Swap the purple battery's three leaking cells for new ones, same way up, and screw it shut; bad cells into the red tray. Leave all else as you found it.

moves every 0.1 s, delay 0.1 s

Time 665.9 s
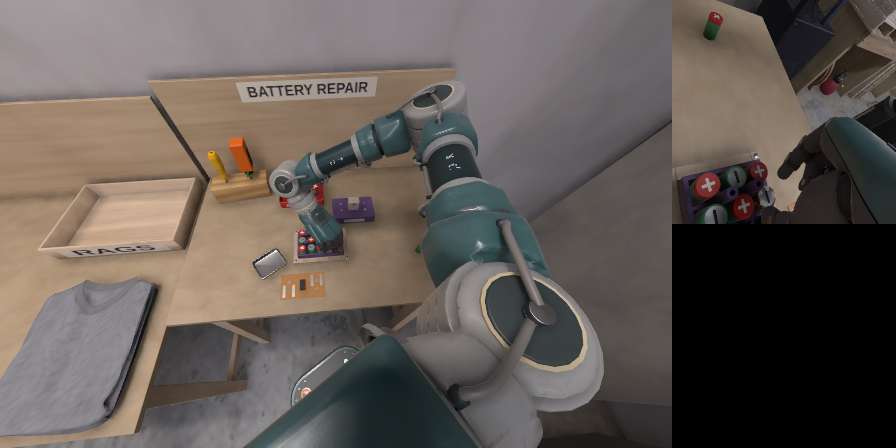C557 R496644327500600499577499436016t515525625i515568625m506543572r490540565l479539557e544557339 E465556

hold
Rl500500502
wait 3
R499499499
hold
hold
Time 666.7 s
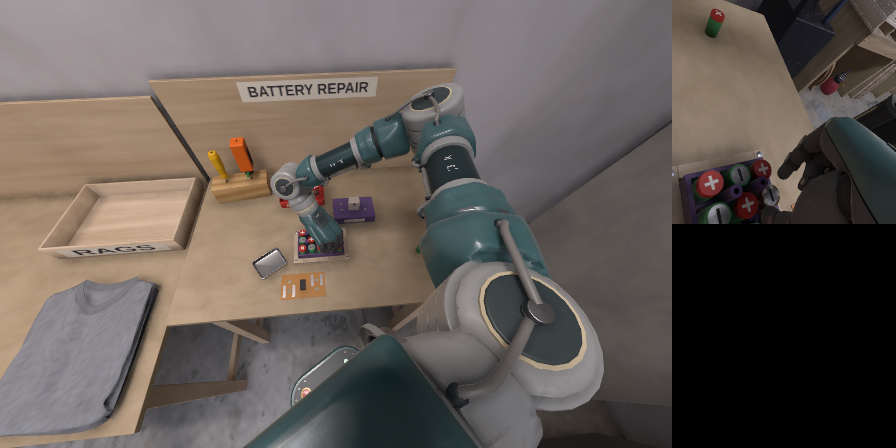C557 R496645327501600500577499436016t515525625i515568625m506544574r490540566l479539560e544558339 E465556

R500499499
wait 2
R500501498t501502499
R500503498t501507498i501496499m500500499r500500499l500500499
R500505498501500501500t500501500i500499500m500500501r500500501l501500500
R500505498t500501500i500499500r499500500l501500500
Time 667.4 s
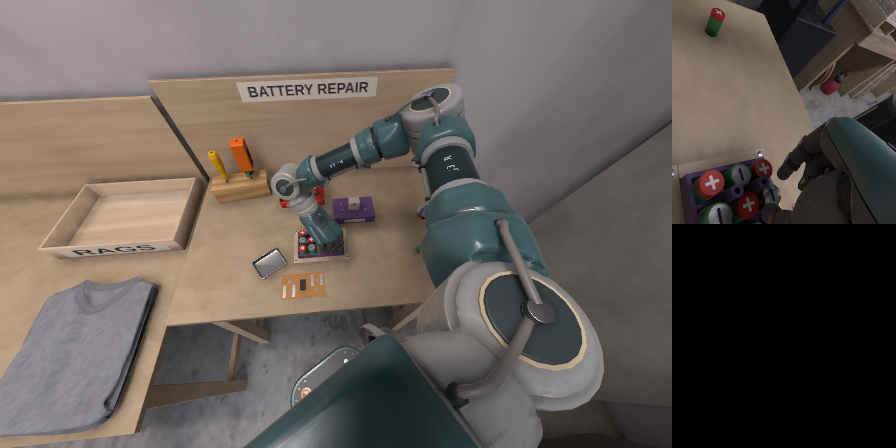C557 R496646327500600500577500436010t516529623i516566625m506543573r490540565l479539559e544558339 E465556

R500506498t500504499i500495499m500500499r500500499l500500499
R500506499t501511497i501489497m500500497r500500497l500500497
R500506499t499498501i499502501m500500501r500500501l500500501
R500504498t499494502i499504502m500500502
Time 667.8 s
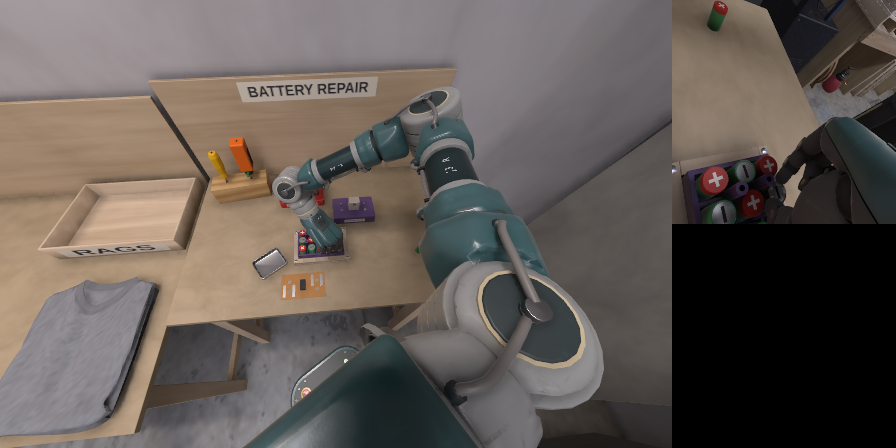C557 R496649327500600500577500436006t515532623i516563624m506543572r490540564l479539558e543559339 E465556

R500504498t500493502i499505502r500500502l500500502
hold
Rt500499500i500500499
Ri500499499
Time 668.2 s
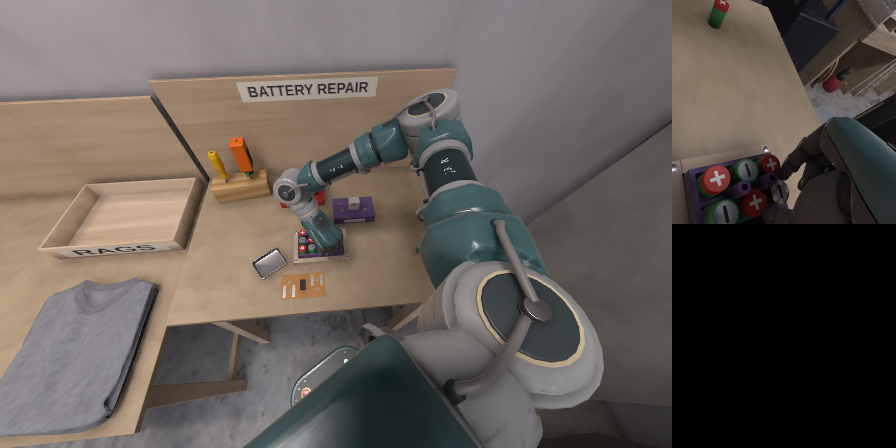C557 R496650327500600500577500436013t515527625i515568626m506543574r490540566l479539560e543560339 E465556

hold
hold
Rt500502500i500499500
Rt500505500i500497500
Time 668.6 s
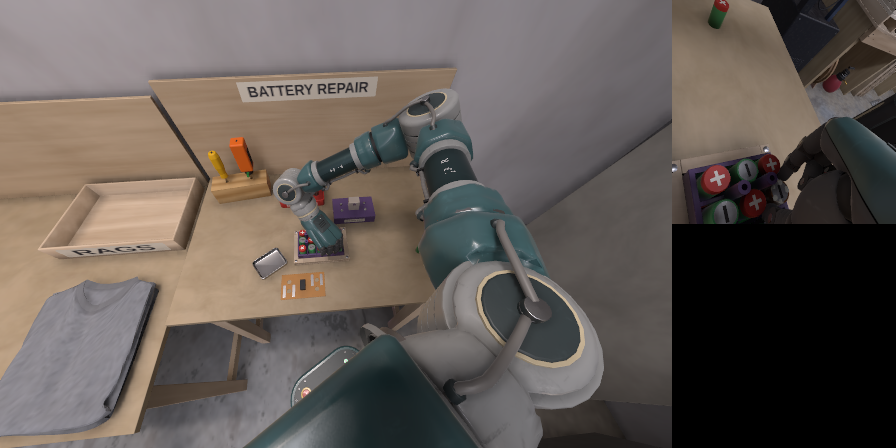C557 R496650327500600500577500436012t515528624i515566625m506543574r490540566l479539560e543560339 E465556

Ri500497500
Rt500505500i500496500
Rt500501500i500499500
Rt501506498i501495499m500500499r500500499l500500499
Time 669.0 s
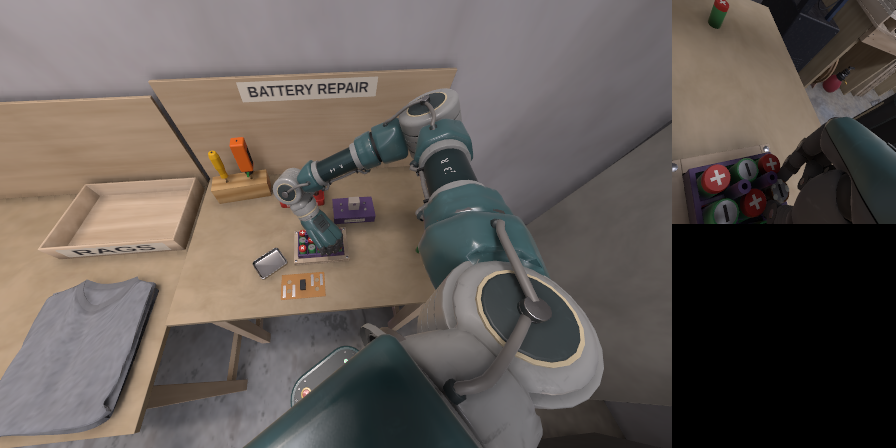C557 R496650327500600500577500436008t515531625i515565626m506543574r490540566l479539560e543560339 E465556

Rt501511496i501490497m500500497r500500497l500500497
Rt501513496i501488496l501500497
R500498499m500500497r500500497
R500491499i502488497m500500497r500500497l501501497e501494500
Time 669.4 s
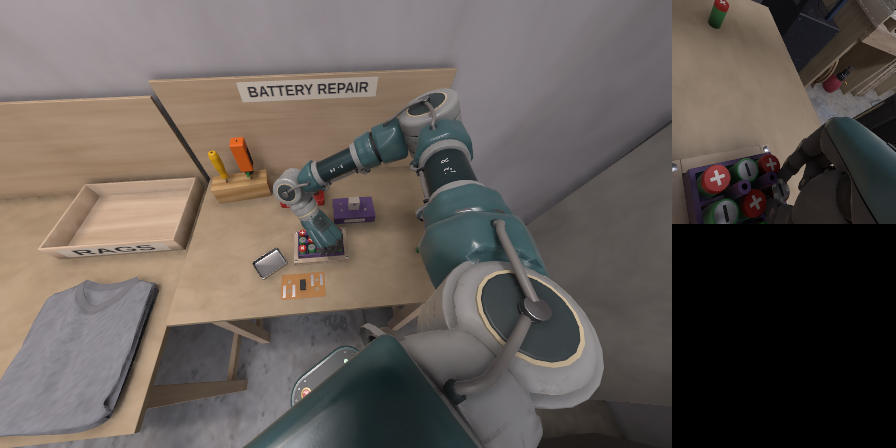C557 R496650327500600500577500436006t515532624i515564625m506544571r490540563l479539557e543560339 E465556

R500482499m500500497e504490500
R500469498500499500500m500500497r500500497l500500498e507483500
R499459499i502488496m500500497r500500497l500500498
R497459506500496500500
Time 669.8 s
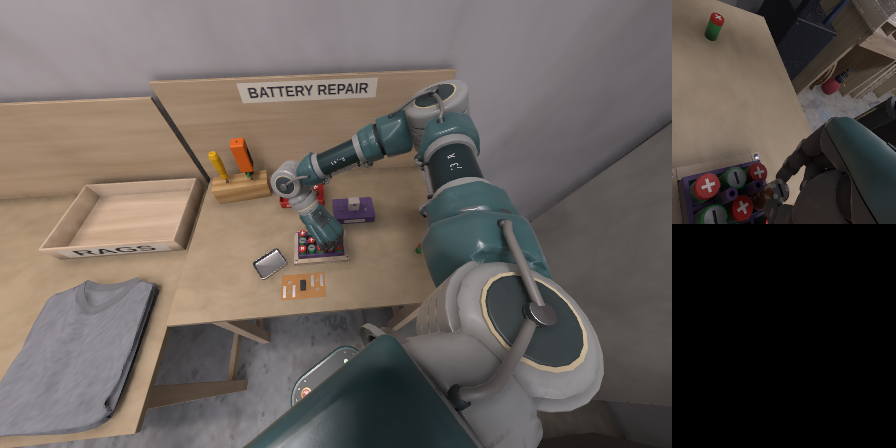C557 R496639327499600500578501437007t515532624i515563625m507544568r490540560l479540554e546554339 E465556

R495469515500491500500m500500497r500501497l500501498
R490483529500483499500
R485493541500476499500m500500497
R481498552500471500500m500501498r499501499l500501499
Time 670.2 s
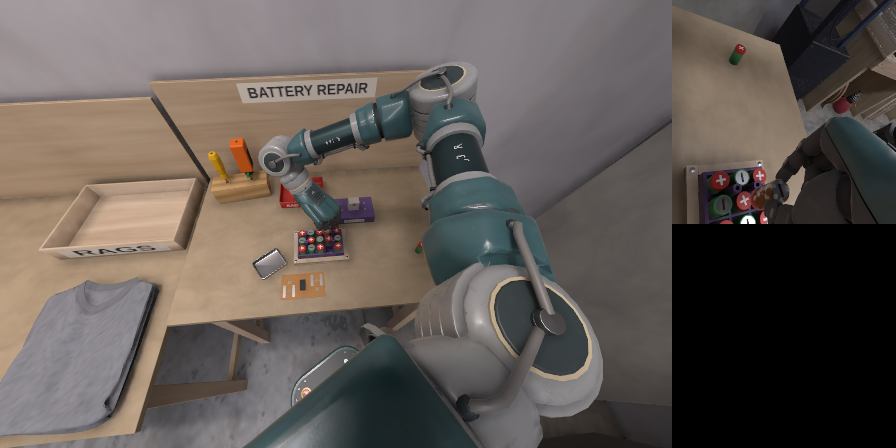C557 R492630339500600500590500456007t515532624i516563625m507544564r490541557l479541552e541550339 E465556

R480499558501468500500e470494501
R480499560501466500500e470493500
R480499561501465500500r500502499
R480500561501465501500
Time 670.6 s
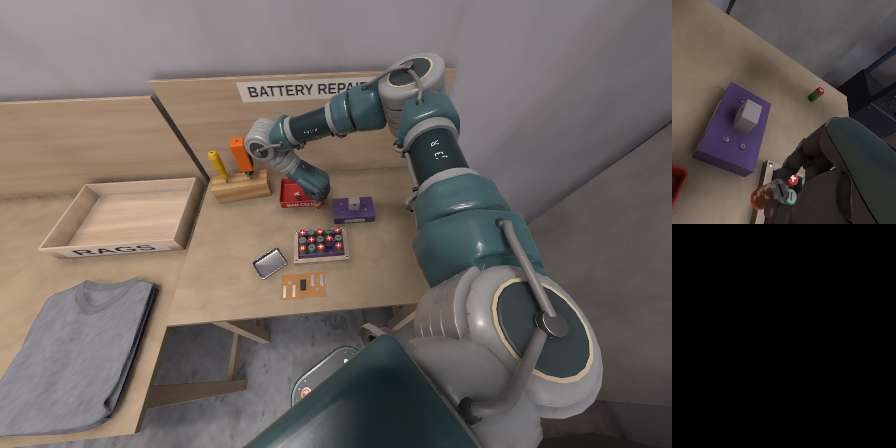C557 R484630364500600499600500501007t515532624i516563625m507545563r490542556l478542551e529548339 E465556

R480502561502465501500
R481507557502467500500
R483514552502470500500
R486525540502477500500
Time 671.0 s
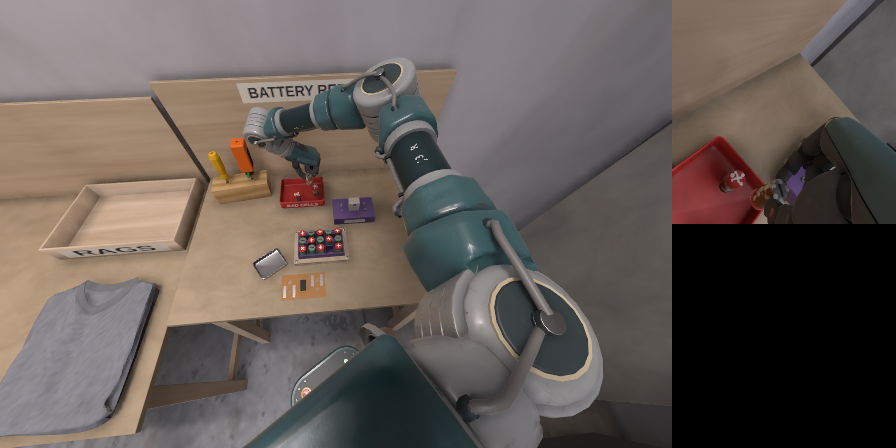C557 R477632385500600499591500541007t515532624i516563625m507545563r490543556l478542551e522549339 E465556

R490533527502484501500
R495537513501491501500
R498534505
R500526499
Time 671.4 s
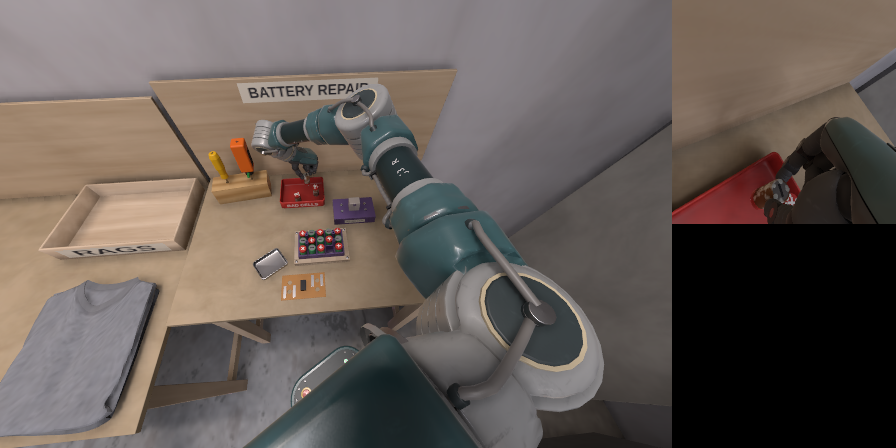C557 R474646395500600499581501558007t515532624i516563625m507545563r490543556l478542551e515558337 E465556

R500517498
hold
R500502498501500500500
hold
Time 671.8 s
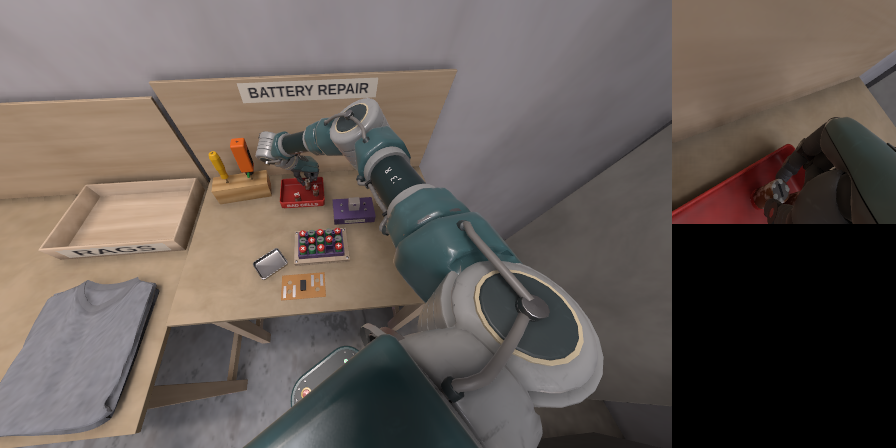C557 R474652395500600499581500558007t515532624i516563625m507545563r490543556l478542551e513563336 E465556

hold
R500499499t501509498i501491498
R500498499t500503499i500497499
Rt500499500i500501500
R500496498t500499500i500501500
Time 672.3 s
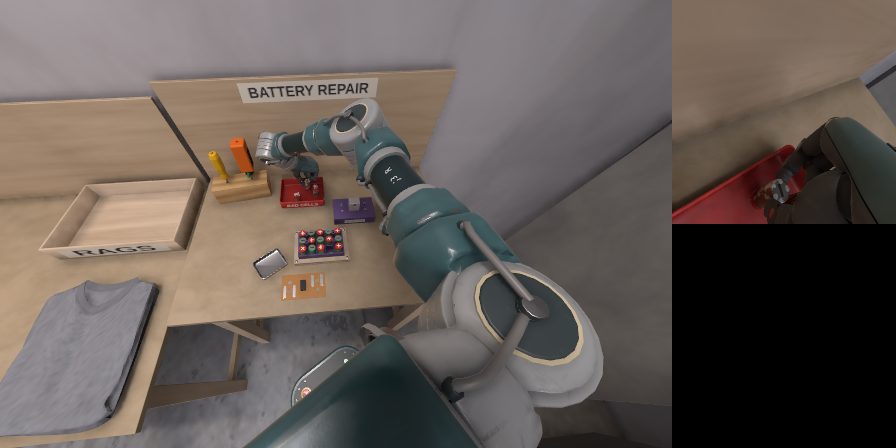C557 R474652395500600500581500558008t515531624i515564625m507545563r490543556l478542551e513563336 E465556

R501490498t500498500i500502500
R502482497501501500500t500498500i500502500
R509473491502505501500t500493500i500506500m500499503r500499502l500499501
R518469484503510502500t500488500i500511500m500500506r500496503l500499504
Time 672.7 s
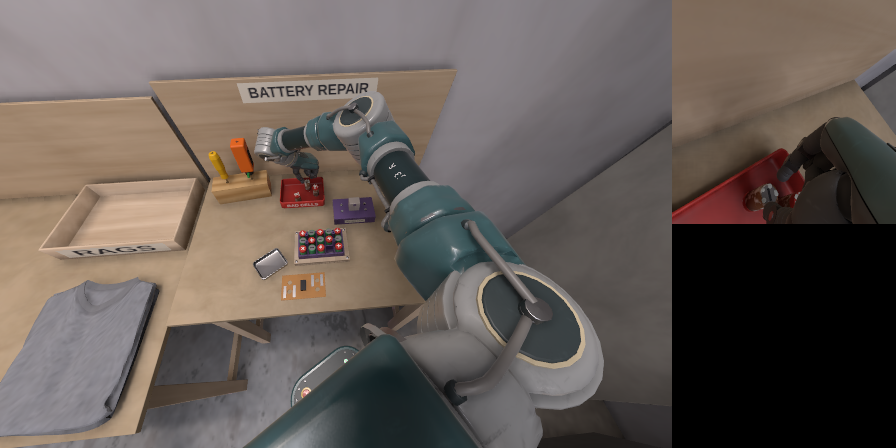C557 R475647395500600501582500557012t515529624i515567625m507545563r490543556l478542551e515561337 E465556

R532477474506517504500i500509500m500500506r500499505l500499503
R542489466509524504500t500493500m500500506r500499503l501499505
R549497460511528503500m500499505r500500502l500500503
R551500457512531503500r500501504l500500503
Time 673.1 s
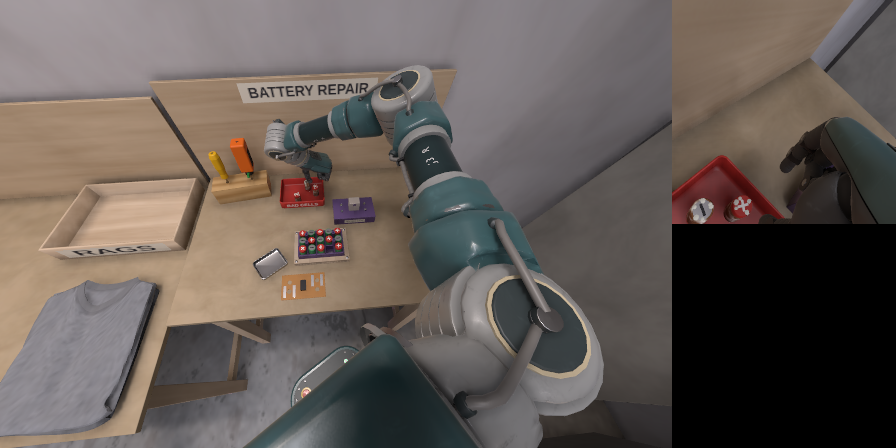C557 R491639382496599514596500529028t515517624i515577625m507544572r490541561l478540557e534552339 E465556

R552501455512532502500m500500502r500501504l500500502
R553502455512532500500
R552502456512531498500r500500502
R552502456512532497500r500499501l501500501
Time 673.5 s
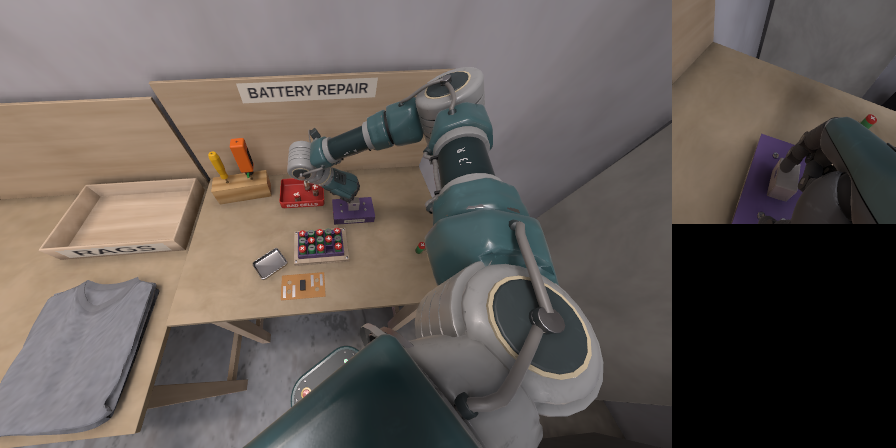C557 R510639368502595531599501490028t515517624i515577625m507544574r490542565l478540558e548552338 E465556

R551501457512532495500e528501493
R551502457512532494500r500499501l501499501e525501492
R550502457511532492500e528505490
R551502457510532491500e530507488
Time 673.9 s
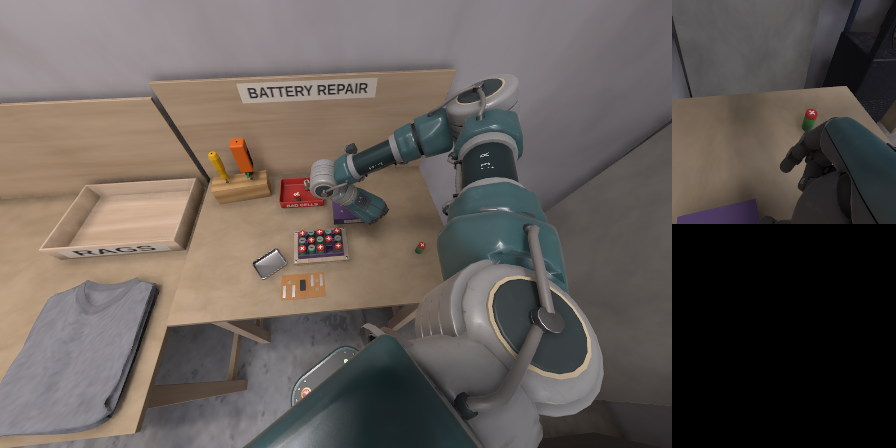C557 R534639349528587541582501443029t515517624i515577625m507544574r490540566l479539560e564554334 E465556

R550503459509532490500e529507487
R549506460508531490500e530507485
R544514464506528490500e524509487
R538520469505524491500e516510490
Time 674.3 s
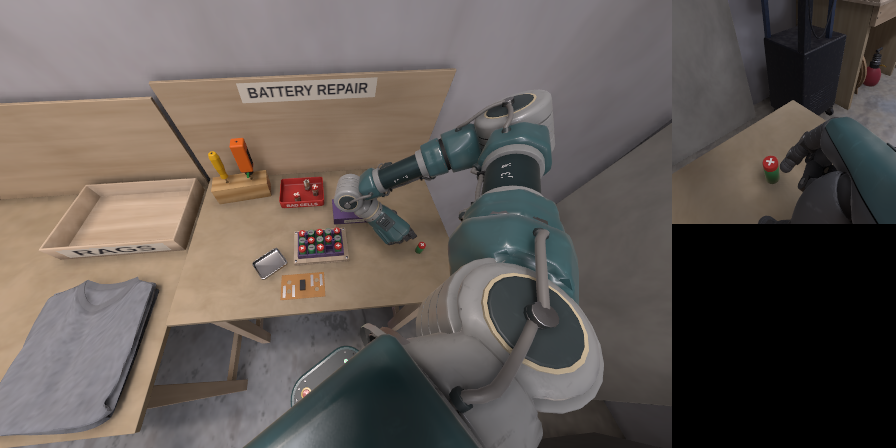C557 R556642333556576533551500414029t515517624i515577625m507544574r490540566l479539560e575557328 E465556

R527520478504518493500e509509494
R516515486502511496500e504506497
R507508493500505498500
hold
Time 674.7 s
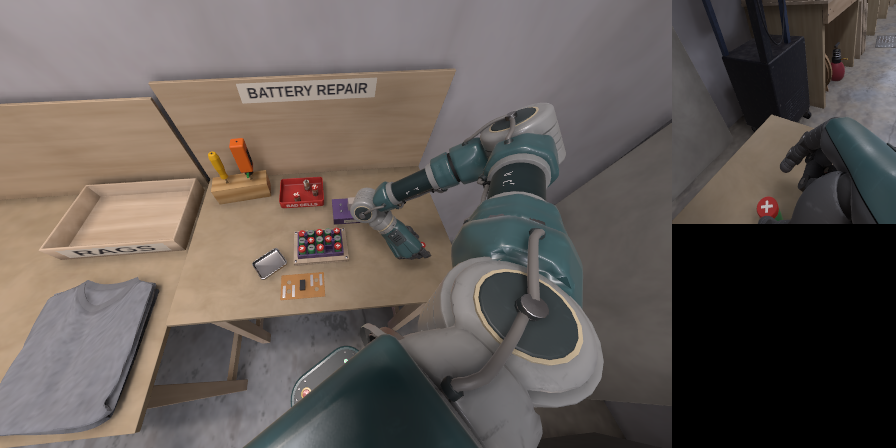C557 R564648326566571524534500406029t515517624i515577625m507544574r490540566l479539560e577560327 E465556

R500500498500500500500
hold
R500500499
R501505503
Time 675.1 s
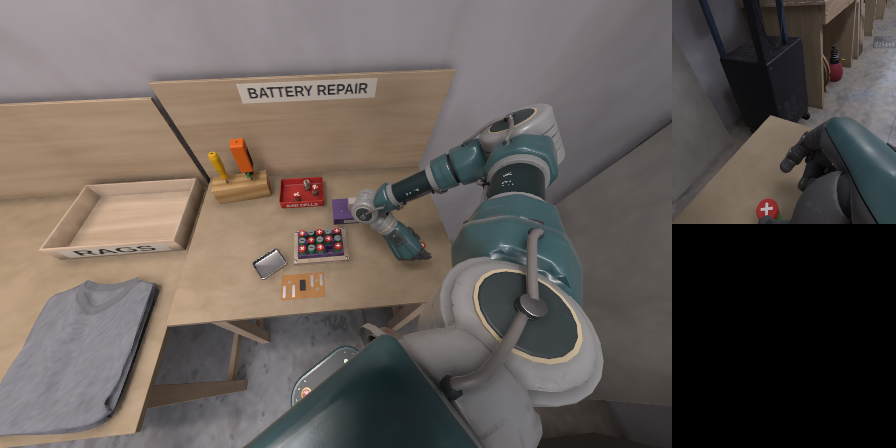C557 R565648326566571524534500406029t515517624i515577625m507544574r490540566l479539560e577560327 E465556

R502510506
R503512507
R503511506
R502507504
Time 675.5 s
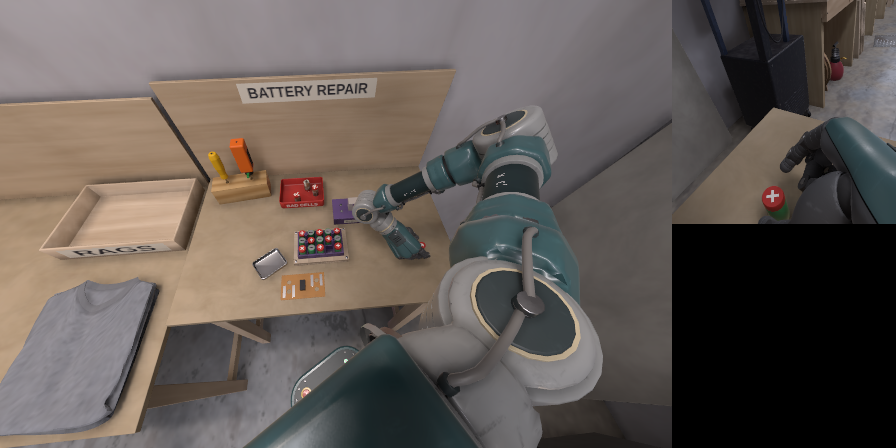C557 R566653329567571524534500406029t515517624i515577625m507544574r490540566l479539560e575562328 E465556

hold
hold
hold
Rt500505500i500495500
hold
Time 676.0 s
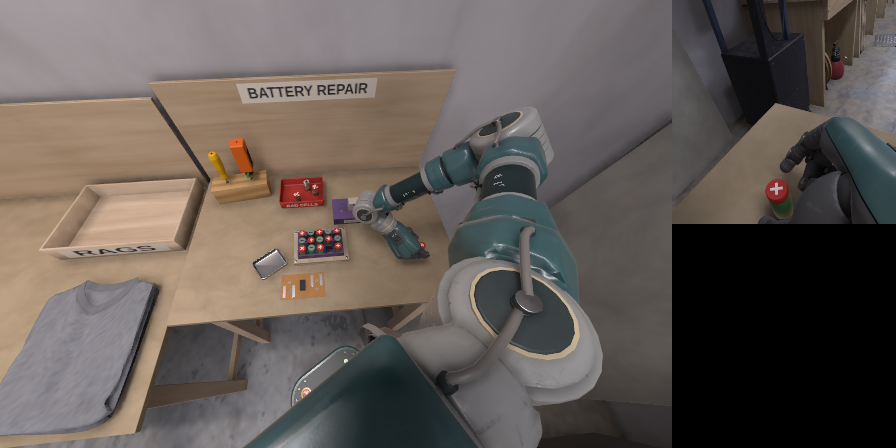C557 R566654330566571524534500406027t515518624i515576625m507544574r490540566l479539560e574562328 E465556

Rt500505500i500495500
R500499498t500504500i500495500
Rt500504500i500495500
Rt500504500i500495500
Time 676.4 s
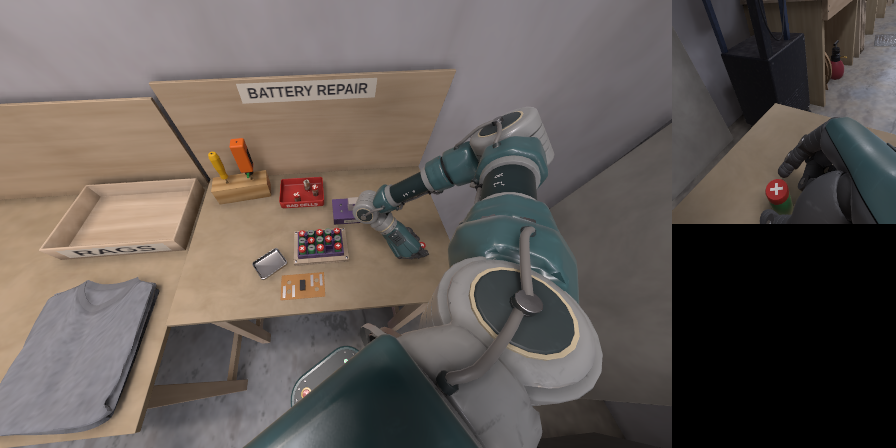C557 R566654329566571524534500406018t515523624i515569625m507544574r490540566l479539560e574562328 E465556

Rt500504500i500495500
Rt500505500i500495500
Rt500505500i500495500
Rt500505500i500495500
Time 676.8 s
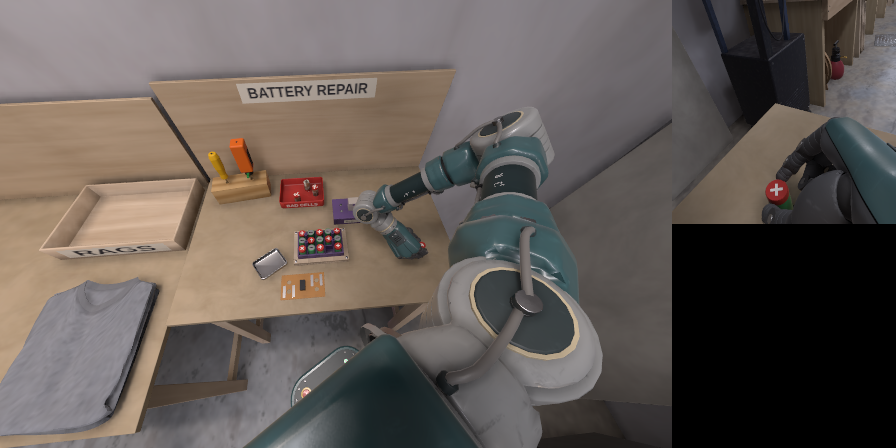C557 R566654329566571524534500406011t515528625i515564626m507544574r490540566l479539560e574562328 E465556

Rt500501500i500499500
Rt501505498i501494498r500500499l500500499
Rt501510497i502490497m500500497r500500497l500500497
Rt501513496i502487496l501500497
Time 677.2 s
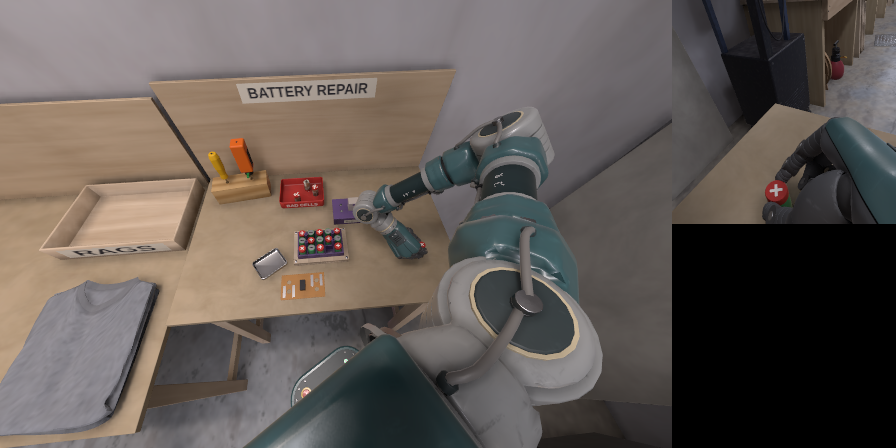C557 R566654329566571524534500406008t515529624i516562625m507544573r490540565l479539559e574562328 E465556

R499495498500500501500m500500497r500500497
R497488497500499502500t501513497m500500497r500500497l501501497
R490485493497497508500m500500497
R480488487493494517500m500500497r500500497l500500498
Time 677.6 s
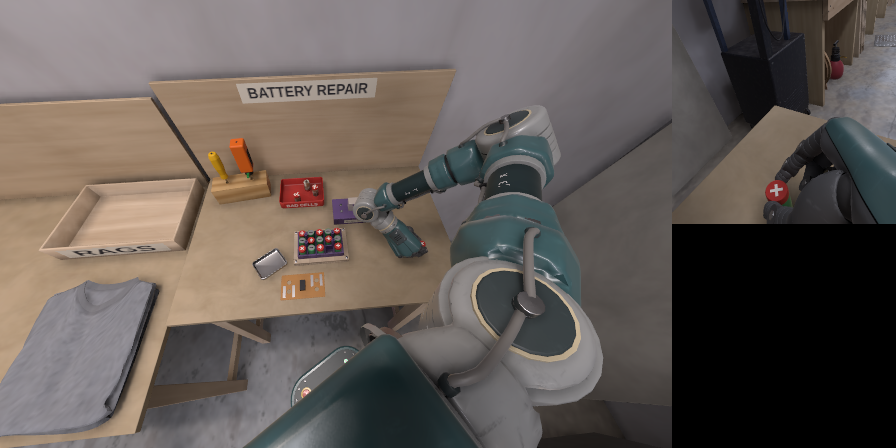C557 R564650328562574524536500407008t515530624i516562625m507544569r490540561l479540555e577560326 E465556

R471492482489491526500i502487496m500500497r500500497l500500498
R465495479486488530500
R462497478483487532500m500500497r500501497l500501498
R461498478482487532500
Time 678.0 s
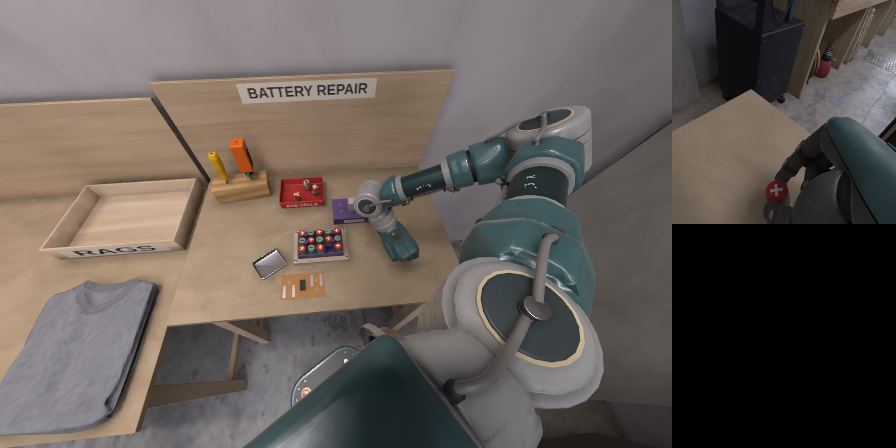C557 R551649322530594516548500412008t515530624i516562625m507544566r491540559l479540553e584558322 E465556

R461499479480488531500m500500497l500501499
R460499479479488530500m500501498r499501499l500501499
R460502480477488530500
R459505480476487529500
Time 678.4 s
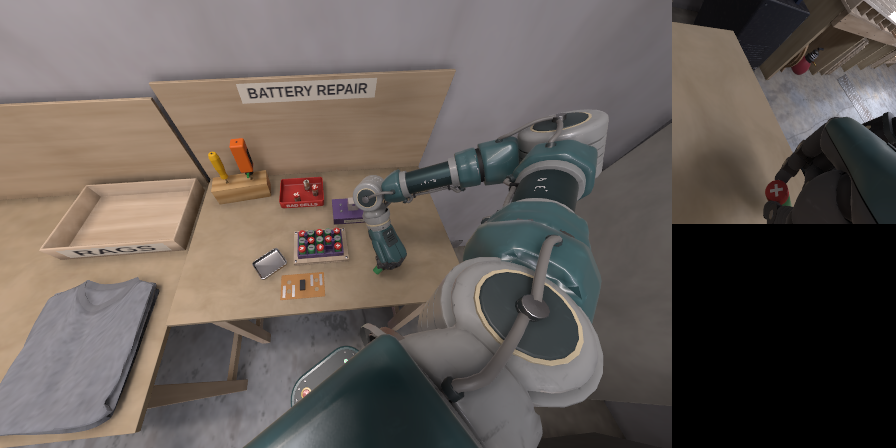C557 R533649312487598489563500422008t515530624i516562625m507545563r490541557l478541551e587558320 E465556

R461512482476488526500r500502499
R464521484478489523500e468517520
R473524487483492517500
R485520492491495509500
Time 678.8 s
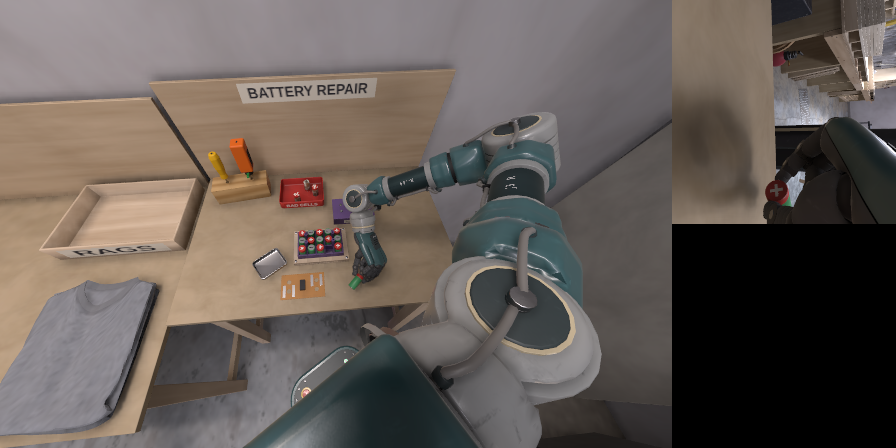C557 R517655304460579454575500434008t515530624i516562625m507545563r490543556l478541551e578562326 E465556

R495513496497498504500
hold
hold
hold
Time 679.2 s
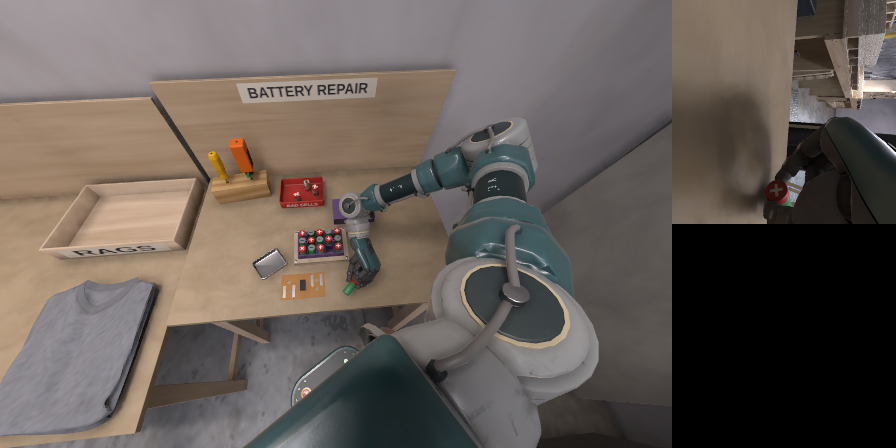C557 R515659302457574449577501436008t515530624i516562625m507545563r490543556l478541551e572567329 E465556

hold
R499499498501500499500t501506498i501494498
R499499498503500497500t500501500i500499500
R498497496508500493500t500499500i500501500
R497495494513500488500t500498500i500502500
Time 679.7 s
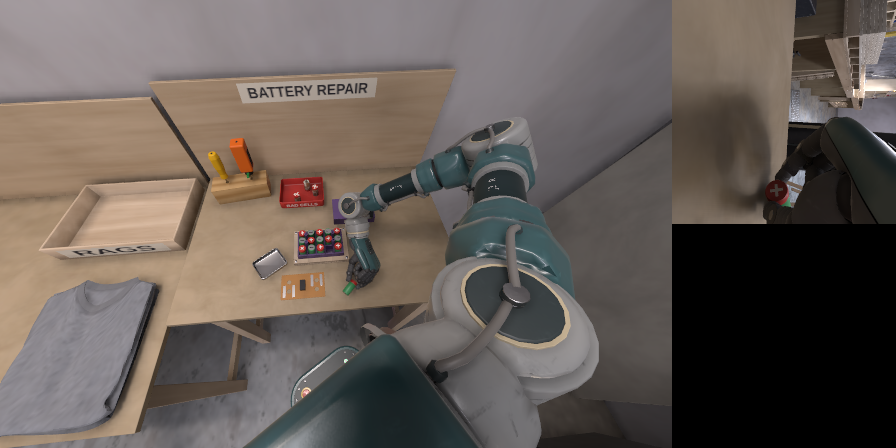C557 R515659302458576450577500436009t515529624i516562626m507545563r490543556l478541551e572566329 E465556

R495494491520500483500t500498500i500502500
R493494489525500478500t500497500i500502500
R491493487530500474500t500493500i500508500m500499504r500498504l500500502
R490495487532501472500t500493500i499508500m500499506r500499503l500499503e438498521
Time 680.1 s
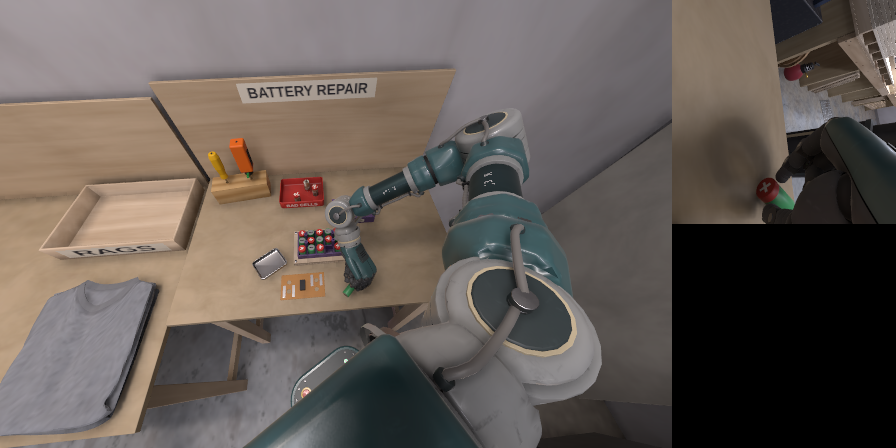C557 R513658300477593473577500436013t515527624i516565626m507545563r490543556l478541551e566564332 E465556

R489498487534501472500m499500506r500498507l501498506
R490500487534501471500m499500506r500500504
R490502487532501473500i500501500m500500505r500500504l500500503
R491504488529501476500m500499504r500500502l500500502
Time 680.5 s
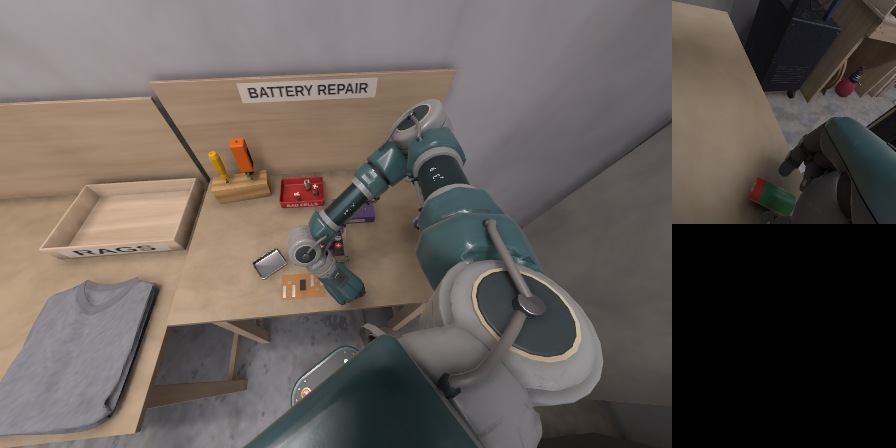C557 R511657297520595524577500436023t515520624i515573626m506544571r490541563l479539557e527568338 E465556

R494504490523500481500m500500502r500500502l500500502
R496503492517500486500m500500501
R498502495510501492500m500500501r500499501
R499501498r500499501
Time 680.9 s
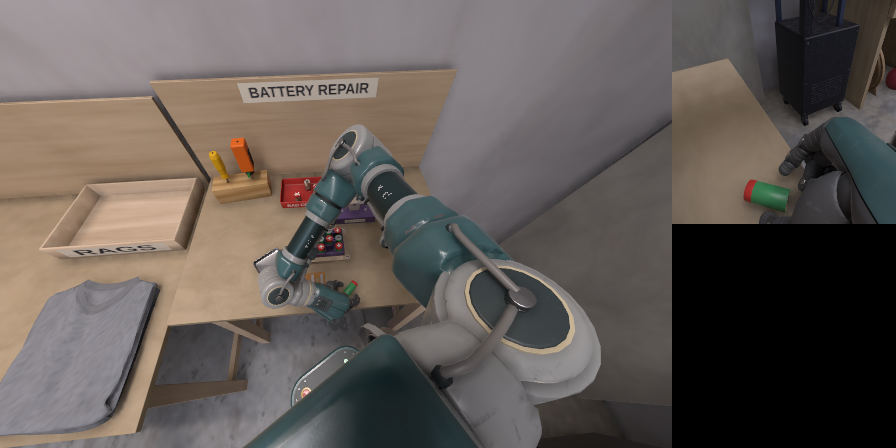C557 R509657295540577549577500436023t515520624i515573626m506544573r490541565l478539559e511575334 E465556

hold
hold
R498505498t500503500i500496500
R498510497t500505500i500494500
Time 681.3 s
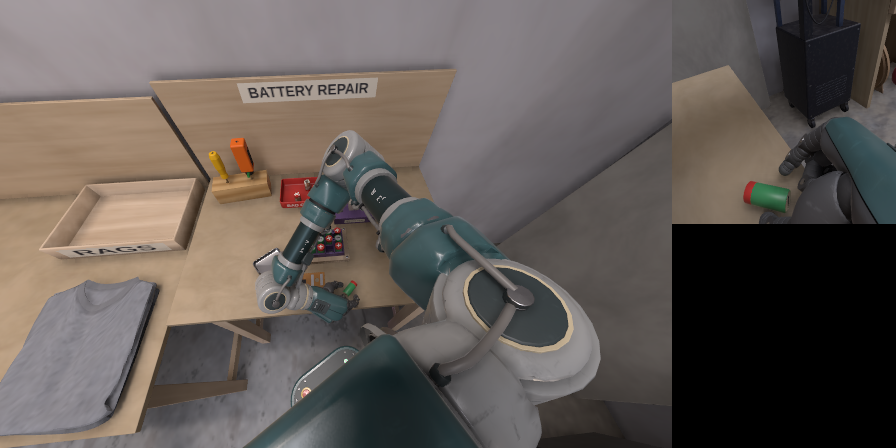C557 R509658295543574551577500436023t515520624i515573626m506543574r490540565l478539559e509576333 E465556

R499509497t500505500i500494500
Rt500505500i500493500
Rt500504500i500493500
Rt500505500i500493500
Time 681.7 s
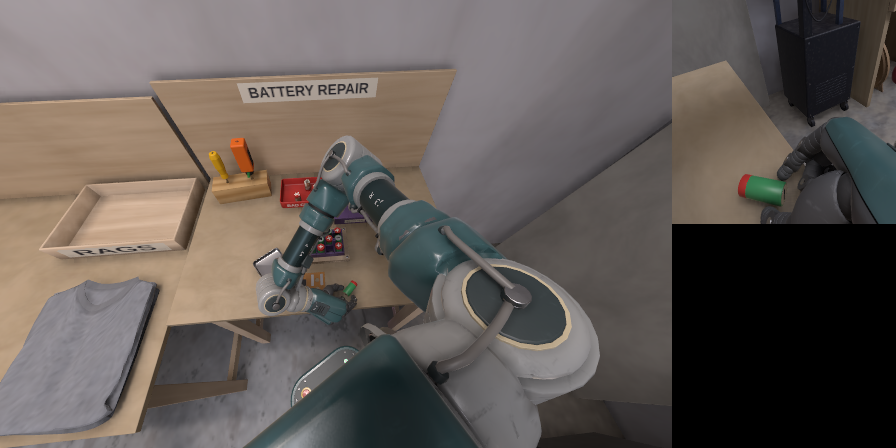C557 R509661295543574551577500436014t515526625i515566626m506543574r490540566l479539559e508578332 E465556

Rt500505500i501493500
R499500499t500502500
Rt500504499i501493498
Rt500509497i501489496m500500497r500500498l500500498
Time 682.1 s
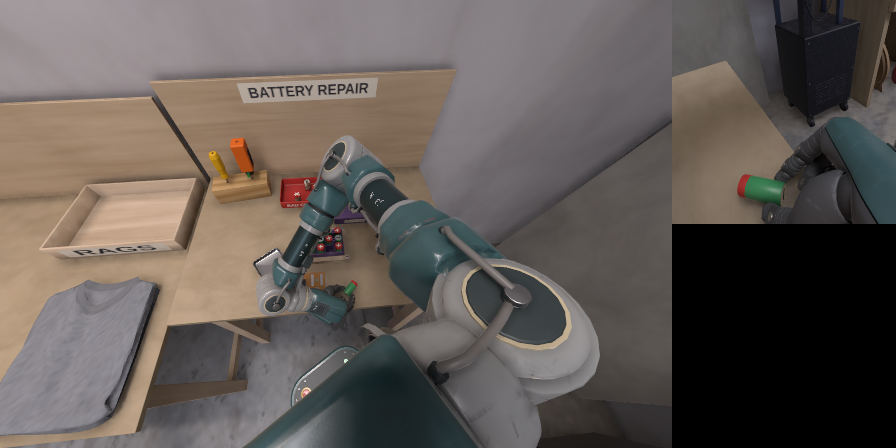C557 R509661295543575551576500436009t515528625i516562627m506543574r490540566l479539559e508578332 E465556

R500497499t500509497i501491496r500500497l501500497
R500494499499500501500t500507498i501494498m500500497
R500491499495500504500m500500497r500500497l501501498
R501490500489500509500m500500497r500500497l500500498
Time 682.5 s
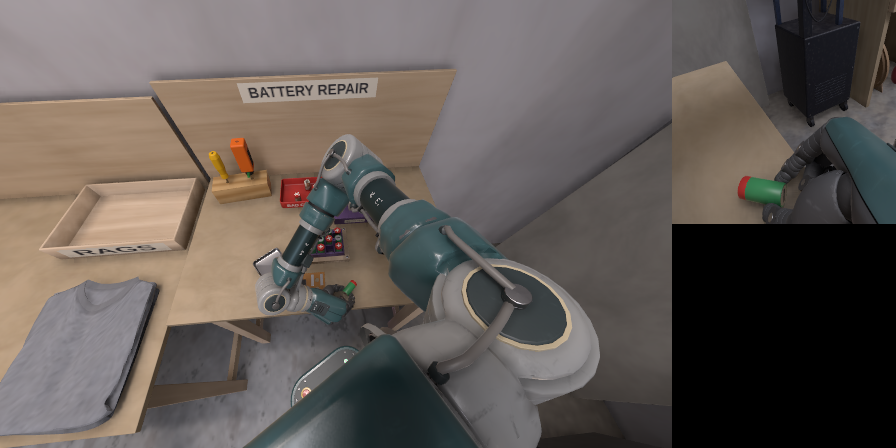C557 R509660295542575551577500436009t515528624i516560625m506544571r490540563l479539557e508577332 E465556

R503488502483500515500m500500497l500500498
R504488503478500519500
R505488503474500522500m500500497r500501499l500501499
R504489504471500524500e576479502
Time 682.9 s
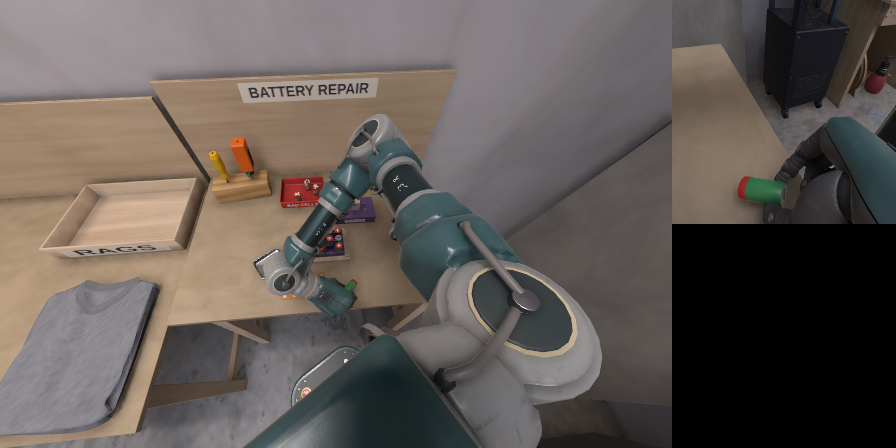C557 R509655295523593527576500435009t515528624i516561626m507544568r490540560l479540554e532567339 E465556

R504491505470500526500t502508499i501493498r499501499l500501499e578481494
R504494505469500527500t502509498i501491497m500501498r499501498l500501499e574489486
R504497504469499527500t502510498i502490497l500501498e566498481
R503500504470499526500t501511497i502489497m500501498r500501498
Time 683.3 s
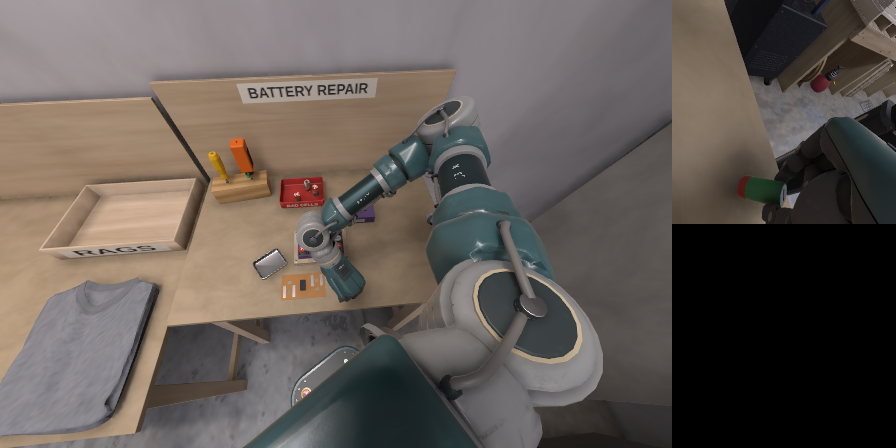C557 R509652296487598485576500435009t516528625i516560626m507544565r490542558l478541553e562562334 E465556

R502503504472499524500t501513496i502488496r500501498
R502505503475500521500i501487496m500500499l500500499
R502506502480500517500m500500499r500501499
R501505501486500513500
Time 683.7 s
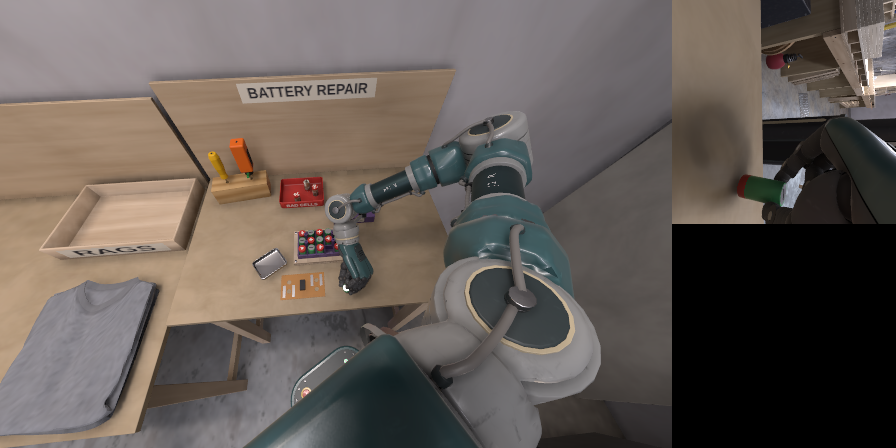C557 R509653296459576450576499435009t516529624i515560626m507545563r490542556l478542551e572566329 E465556

R500503500492499508500
hold
hold
hold
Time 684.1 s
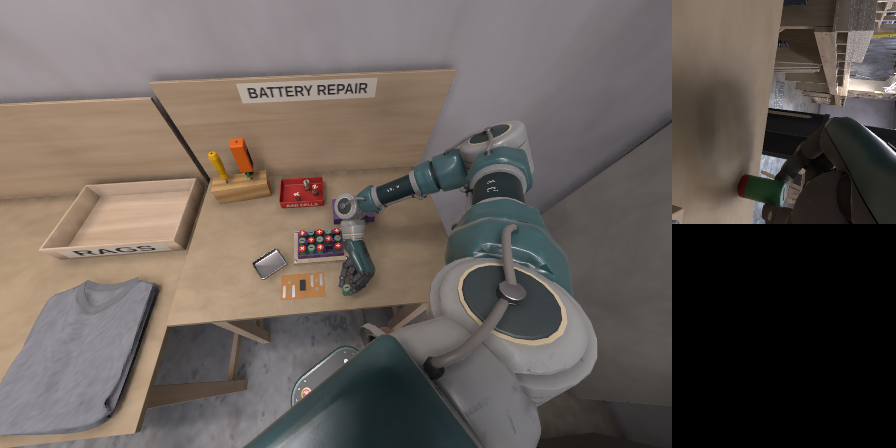C557 R509654296452566442577499436009t516529624i515560626m507545563r490543556l478542551e572568328 E465556

hold
hold
R500500498
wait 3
R500500498501500499500t500506499i501493498
R500499498502500498500t501500500i500499500
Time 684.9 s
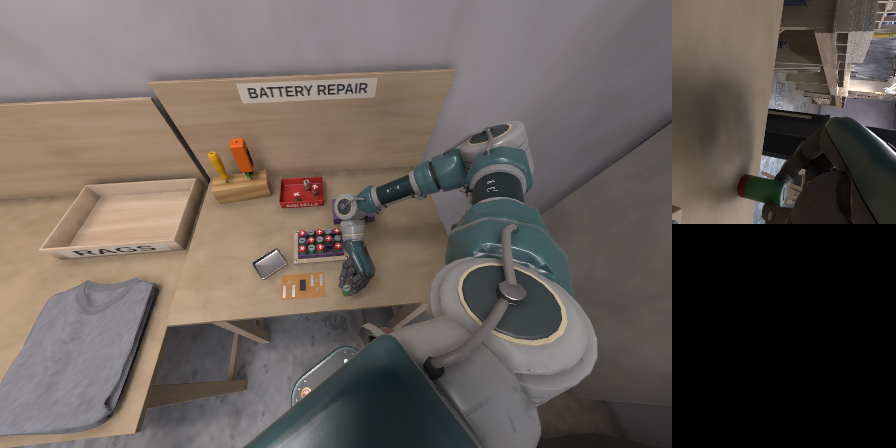C557 R509654296452567443577499436009t516529624i515560626m507545563r490543556l478542551e572568329 E465556

R499497498508500494500t500499500i500501500
R499495497514500488500t500499500i500502500
R498493495520500482500t500498500i500502500
R497492494525500479500t500498500i500503500e481487511
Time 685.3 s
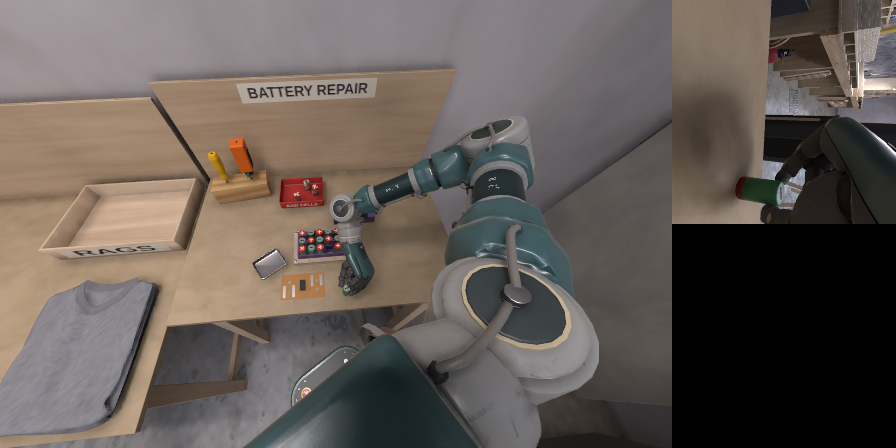C557 R509653296464582456577499436012t516526624i515562626m507545563r490543556l478542551e570565330 E465556

R495492494527500477500t499492500i499510500m500498503r500498503l501498502e468487516
R496493494527500477500t499492500i499510500m500499504r500497504l500499503e459493516
R497495495523500480500t499494500i500508499m500499507r500498506l501498506e460496514
R498496495518500484500t500499500i500503499m500499507
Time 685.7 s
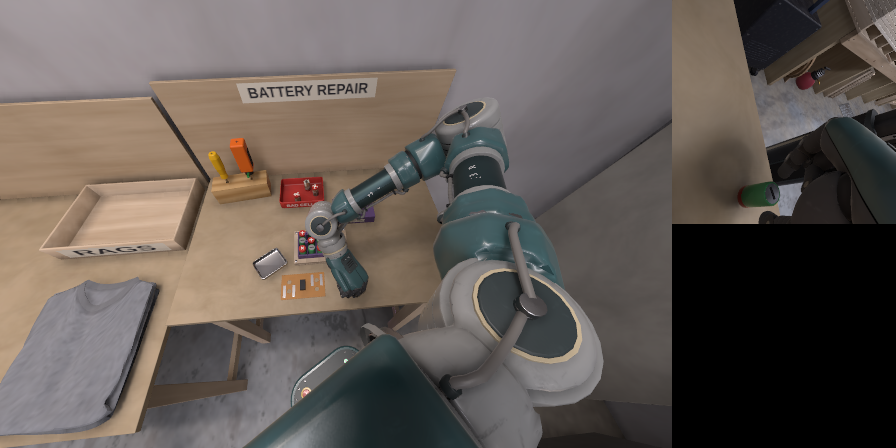C557 R509651295492599490577500436024t515519624i515572626m507544567r490540560l478540555e555562336 E465556

R499498497511501491500t500502500m500500506l500500502
Rt500502500m500500504r500500502l500500502
Rr500500502
R500500498r500500502
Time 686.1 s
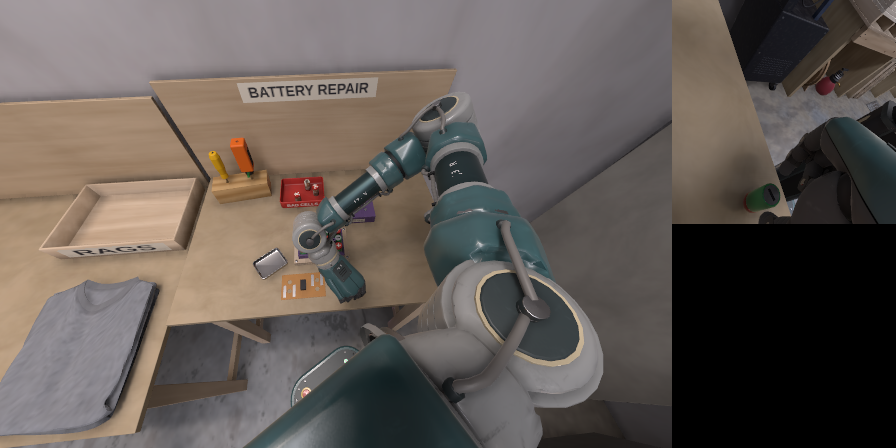C557 R509650295500600500577500436023t515520624i515574625m507543574r490540564l478539558e550561338 E465556

R499501498t500503500i500498500r500500502l501500502
R499505500t500505500i500496500
R500508501t500505500i500496500
R500506501t500505500i500496500
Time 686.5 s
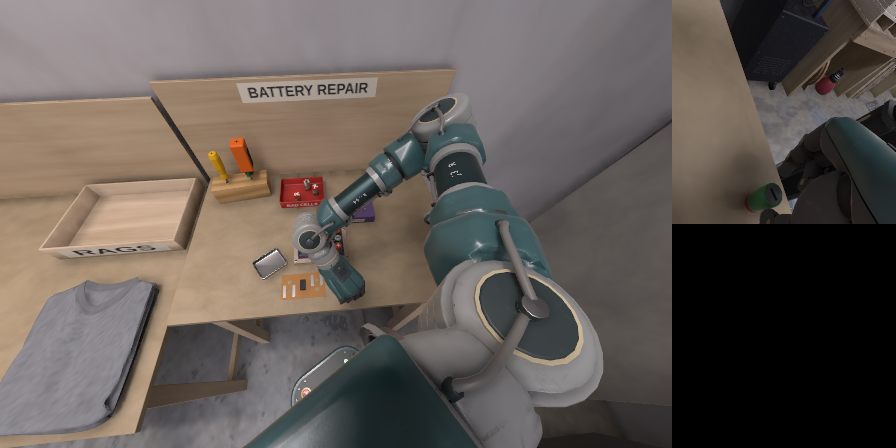C557 R509652296500600500576500436017t515524624i515570625m507543574r490540566l479539560e549562338 E465556

Rt500504500i500496500
Rt500504500i500496500
R500500498t499504500i500496500
Rt499504500i500496500
